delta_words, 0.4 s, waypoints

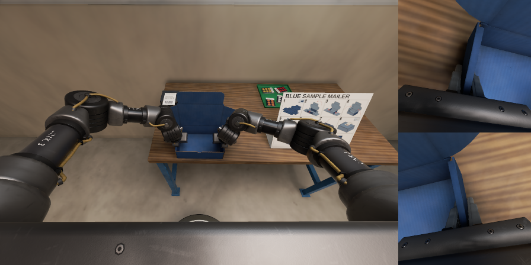R 122 683 439, 1 91 42, 100 0 -2, 14. L -113 689 443, 1 93 38, 100 0 -2, 14. Base. Head 0 54. Camera 712, 0 81 59, 100 0 0

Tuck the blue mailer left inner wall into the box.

R left 1 down 1 away 3 tipaway 0 L left 2 down 18 away 2 tipaway 2 B500500500 E499500
